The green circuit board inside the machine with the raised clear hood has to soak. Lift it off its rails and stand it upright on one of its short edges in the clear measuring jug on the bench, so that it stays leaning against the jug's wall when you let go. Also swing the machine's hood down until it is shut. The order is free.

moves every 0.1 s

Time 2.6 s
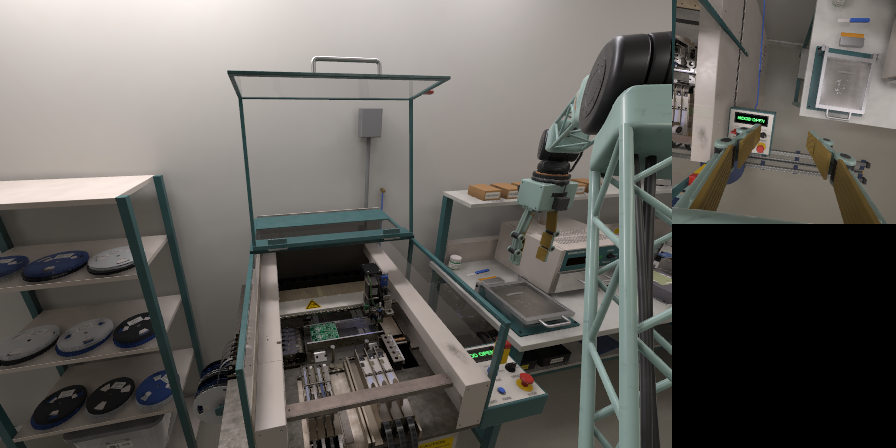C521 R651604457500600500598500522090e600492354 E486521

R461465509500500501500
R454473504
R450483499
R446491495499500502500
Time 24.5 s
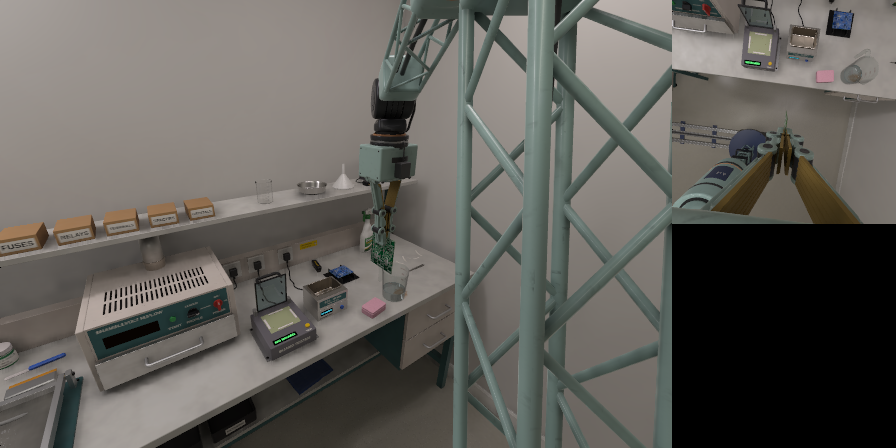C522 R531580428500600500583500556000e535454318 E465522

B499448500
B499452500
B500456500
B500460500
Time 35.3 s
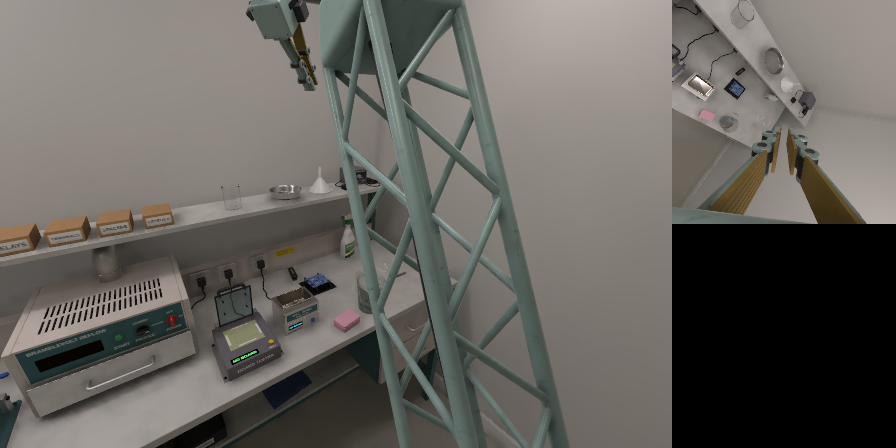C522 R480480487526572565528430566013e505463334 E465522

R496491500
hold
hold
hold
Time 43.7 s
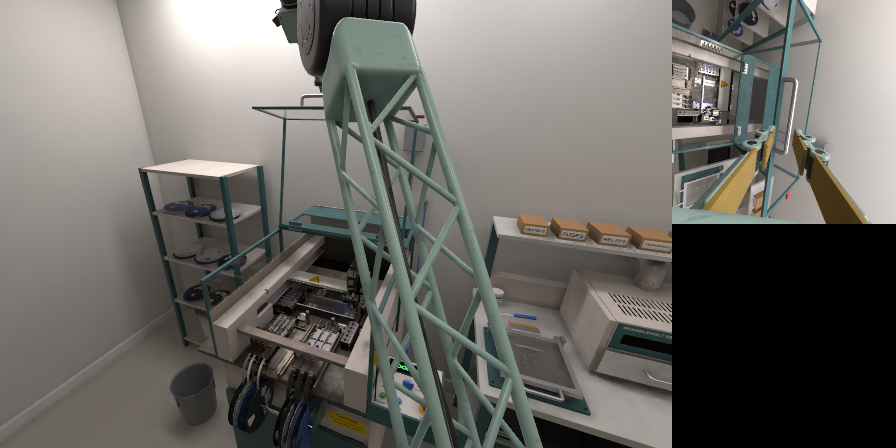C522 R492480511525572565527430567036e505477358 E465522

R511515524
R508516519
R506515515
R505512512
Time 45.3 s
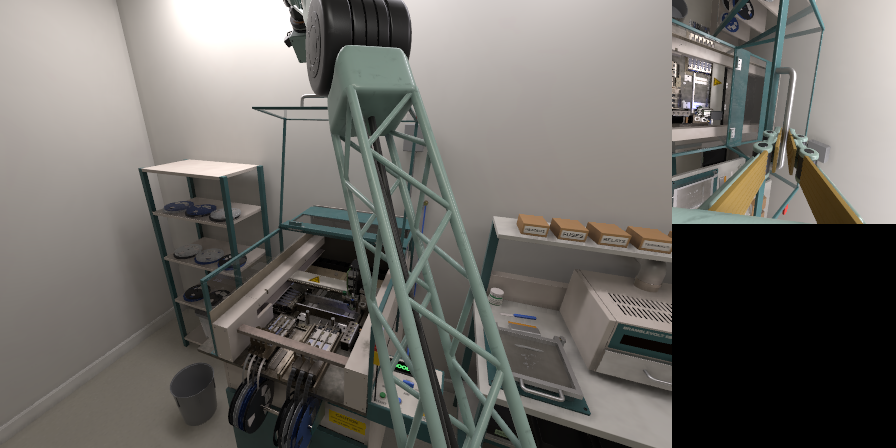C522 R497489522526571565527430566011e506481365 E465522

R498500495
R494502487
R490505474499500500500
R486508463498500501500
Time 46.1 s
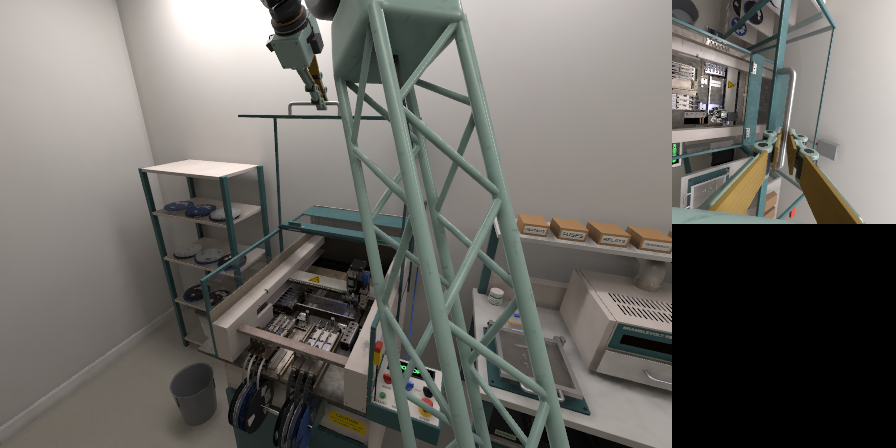C522 R487496498526571565527430566011e508465339 E465522

R479524448495500502500
R479527448494500502500
R480529451
R480532451494500502500
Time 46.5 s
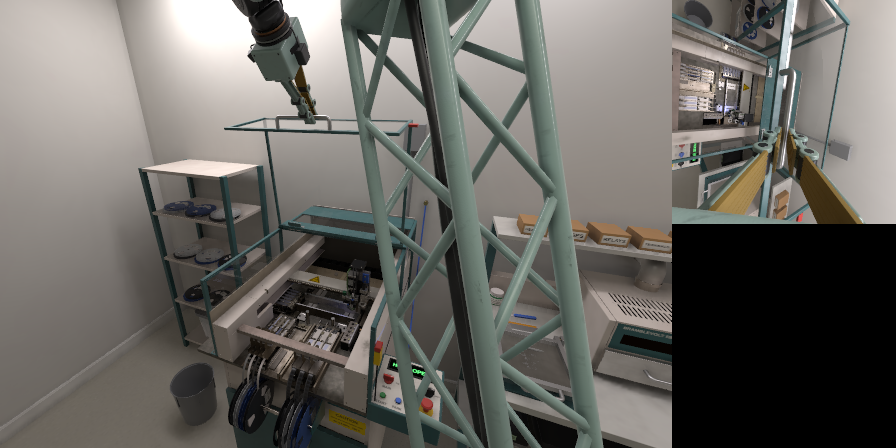C522 R479506478525573564527431567011e511457321 E465522

R480534452
R481536455
R482538457495500501500
R483540458
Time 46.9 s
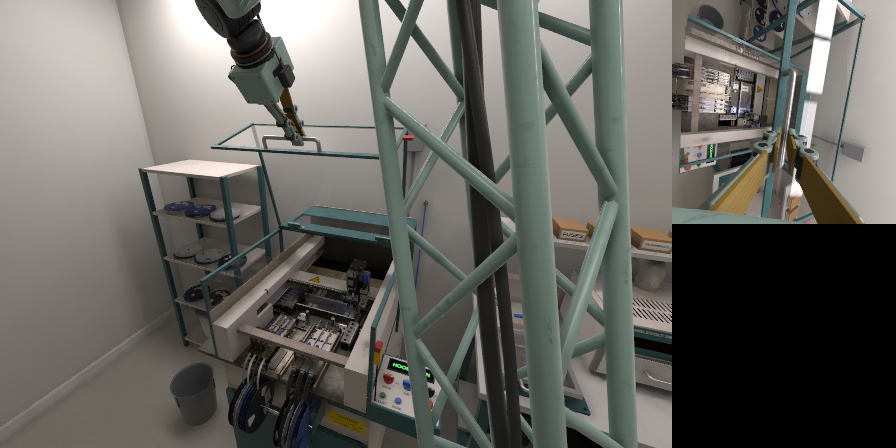C522 R472520460525574563528432568011e513453308 E465522

R483541460495500501500
R484543461495500501500
R485545463
R485546464
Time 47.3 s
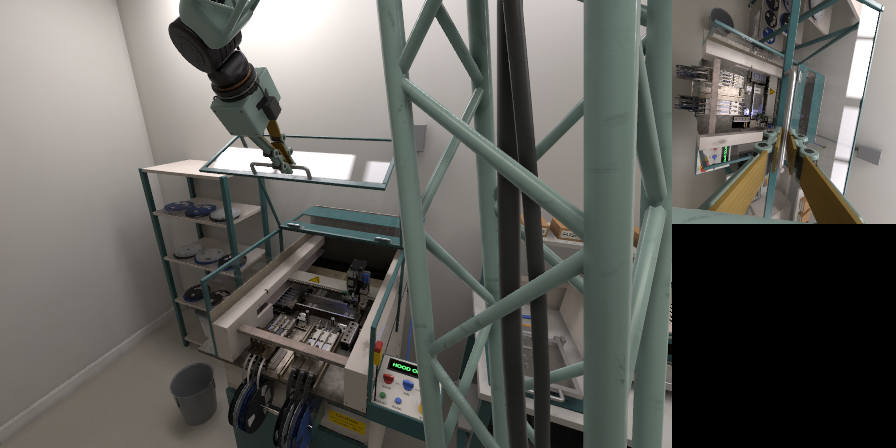C522 R466537444524574562528433569011e515451299 E465522

R486547467
R487548469
R488549470
R488549472
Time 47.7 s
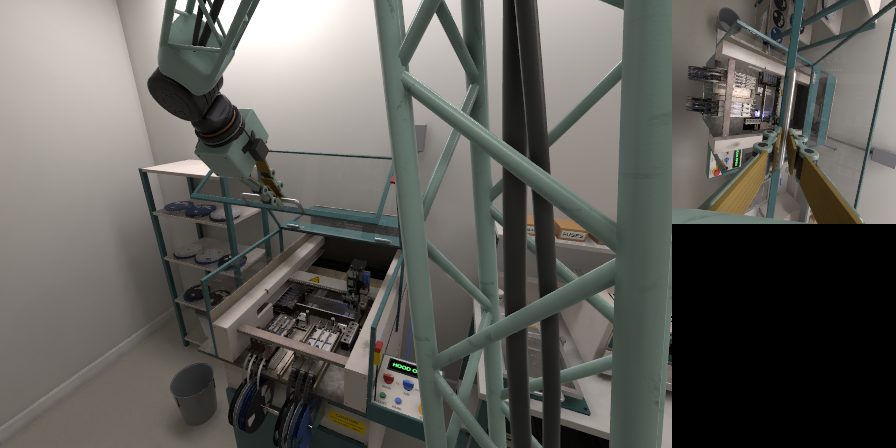C522 R461556431524574562528433569011e514450296 E465522

R489550474
R490551476
R491552478497501500500
R491553480
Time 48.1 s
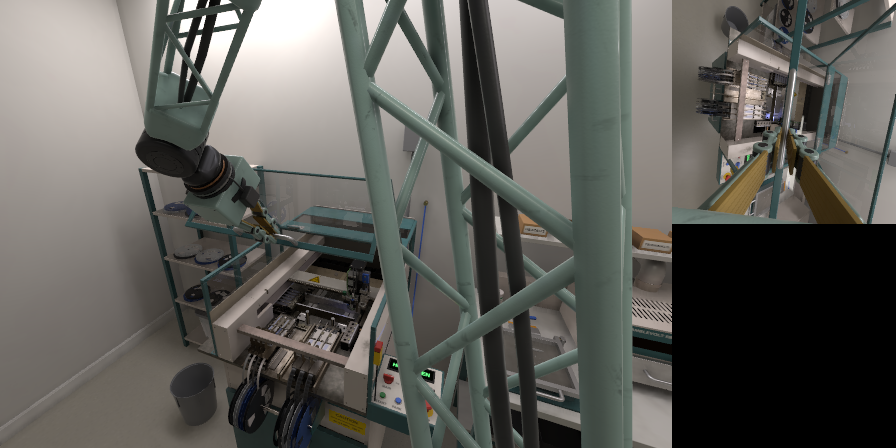C522 R456578421524574562528433569011e508451298 E465522

R492553482498500500500
R493553484498500500500
R494554486
R495554488497501499500
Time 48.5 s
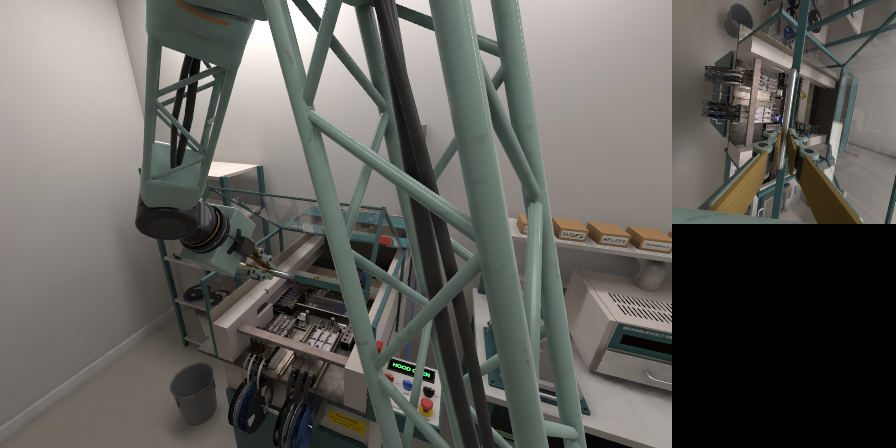C522 R454600414524573564528432568011e498455304 E465522

R496554491498501499500
R496556492498501499500
R497556494498501499500
R498555496498501499500
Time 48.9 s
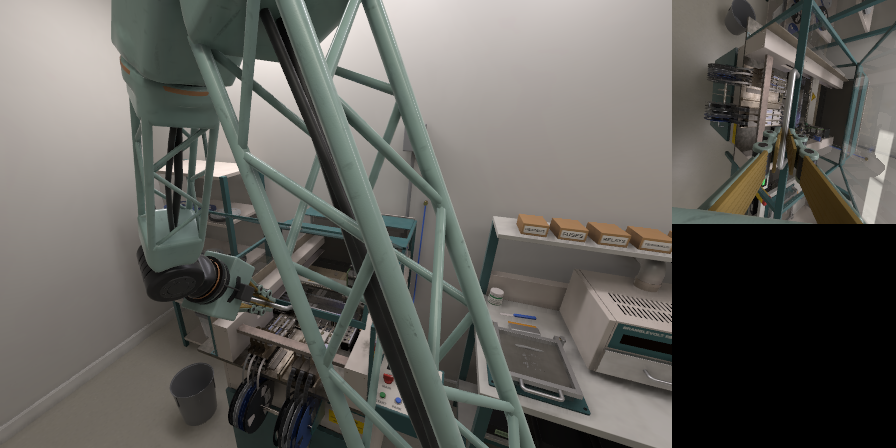C522 R453624411524571566527430566011e483462314 E465522

R499555499498501499500
R500556501498502499500
R500556503499502498500
R501556505499501498500
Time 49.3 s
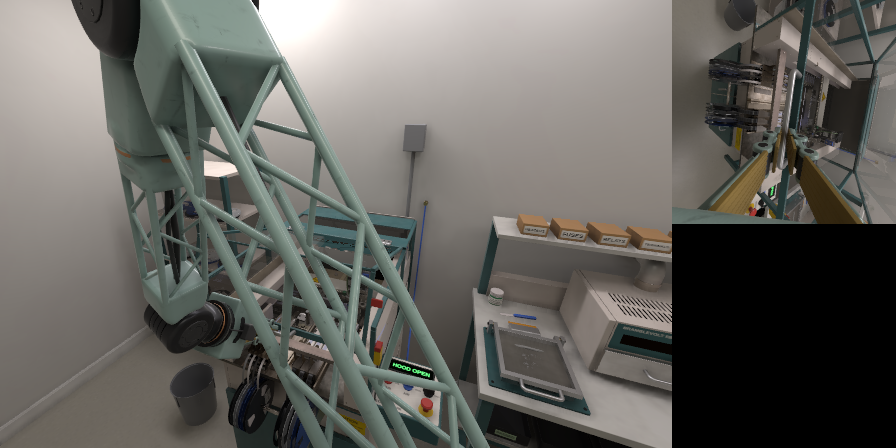C522 R453648411525569568526428564011e464475328 E465522

R502554507499501498500
R503554509499501498500
R503552510500502498500
R504549511500501498500
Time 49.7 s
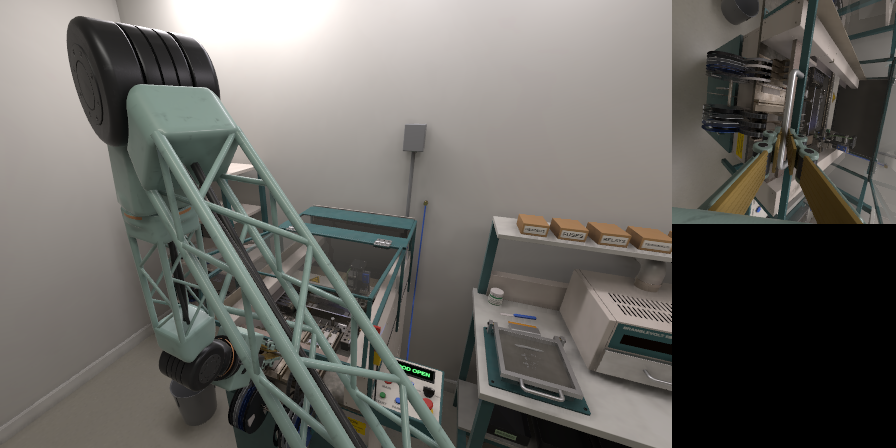C522 R454670415526566570525425561011e447495343 E465522

R504542511500501498500
R504535510500501499500
R503527508
R502520507499501499500
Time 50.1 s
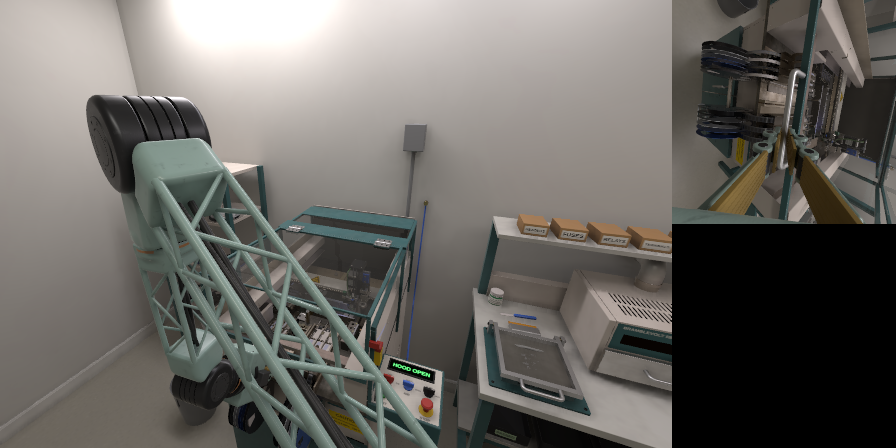C522 R456685419528565571524424560011e438511354 E465522

R501514505
R501509503
R501507503500500500500
R500506502
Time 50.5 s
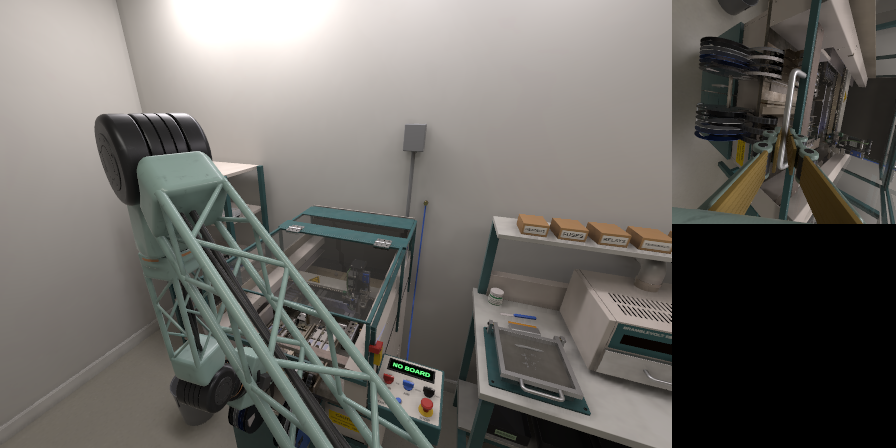C522 R457689420528564571524423560011e436516358 E465522

R500506502
R500506502
R500504502
hold
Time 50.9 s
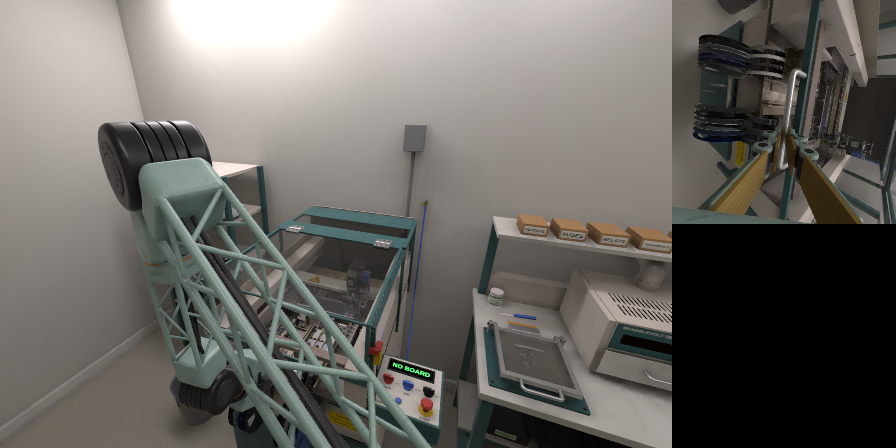C522 R457691421528564572523423559011e434519359 E465522

hold
R500500500500500500500
hold
hold
hold
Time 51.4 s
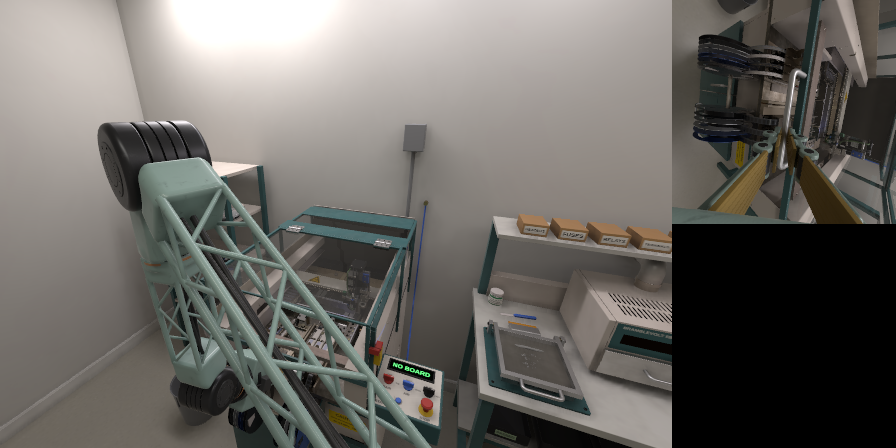C522 R457691421528564572523423559011e434519359 E465522

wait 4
R500500500500500500521
R500501500
R500501501499501500500
hold
hold
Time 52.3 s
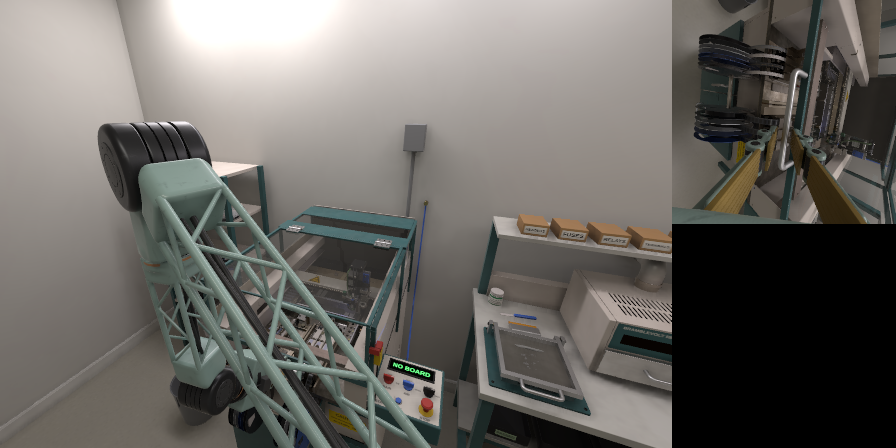C522 R457691421529564571524423560032e435519359 E465522

R500499500
hold
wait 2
R500499500
R500498499
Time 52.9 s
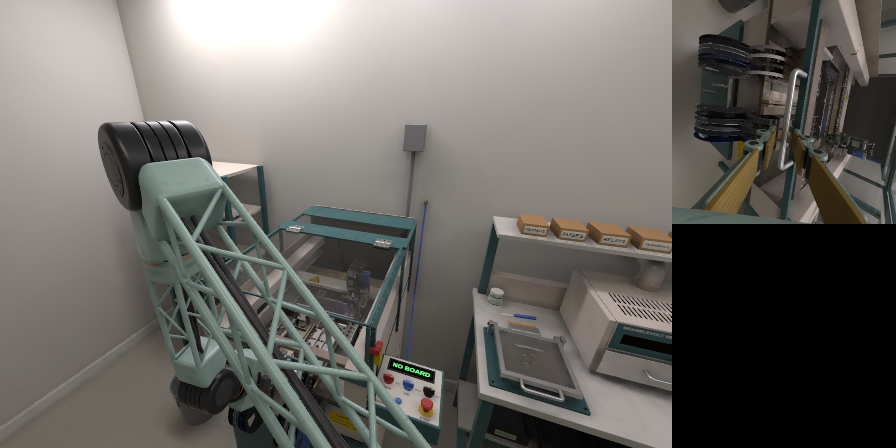C522 R457691421529564571524423560032e435519359 E465522

R498494494
R495489487
R492483480
R490479476500500500500
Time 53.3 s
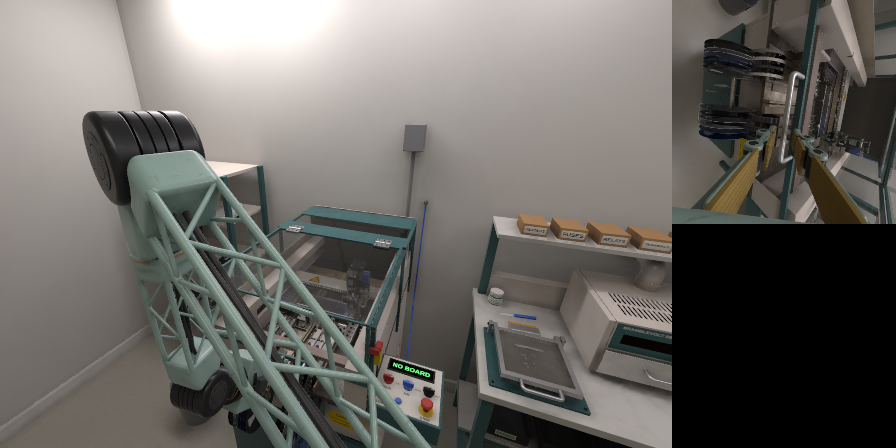C522 R455687416529564571524423560032e434514353 E465522

R489477475
R490477474
R491481478
R493486483
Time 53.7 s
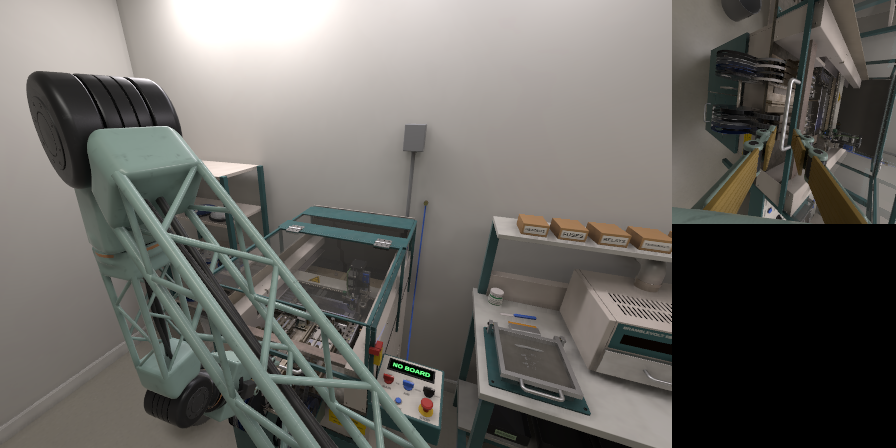C522 R451677406528564571524423560032e433505341 E465522

R496493492
R499498498
hold
hold
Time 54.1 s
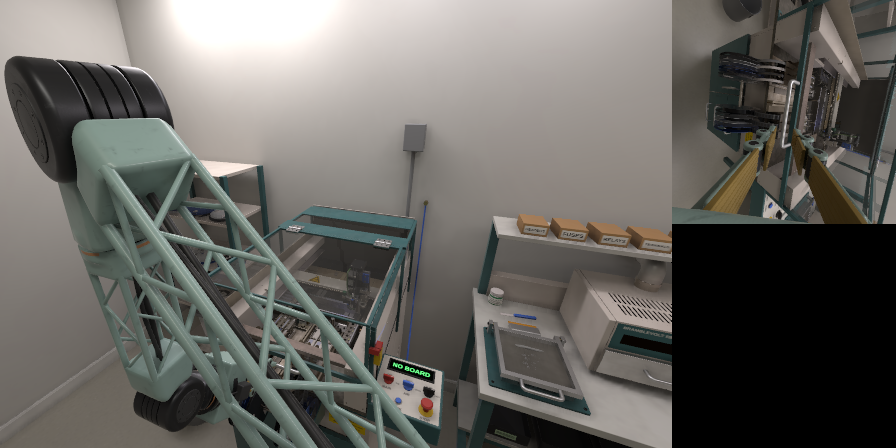C522 R450676404529564571524423560032e433503338 E465522

hold
hold
hold
hold
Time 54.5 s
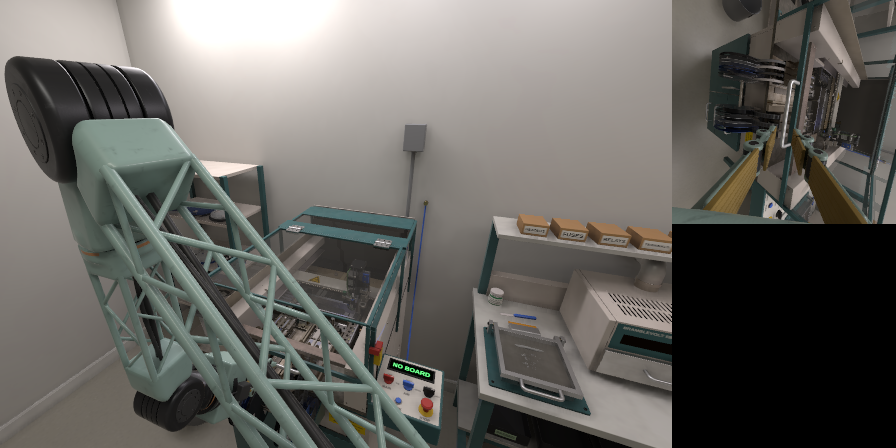C522 R450675404529564571524423560032e433503338 E465522

hold
hold
hold
hold
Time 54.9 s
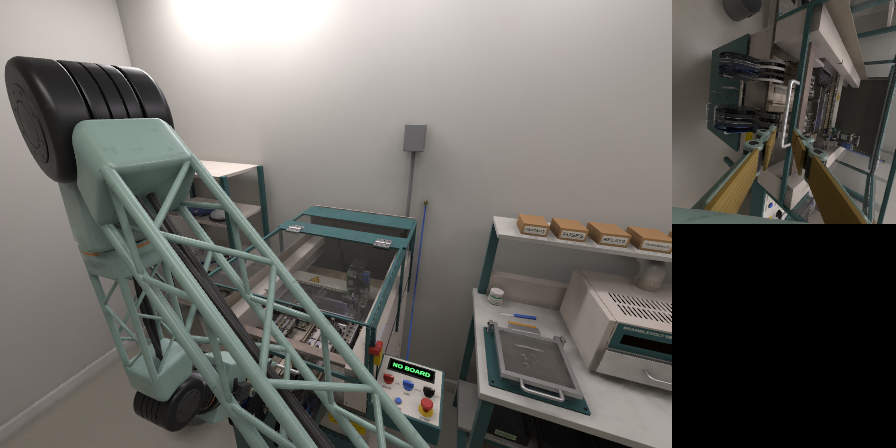C522 R450676404529564571524423560032e433503338 E465522

done
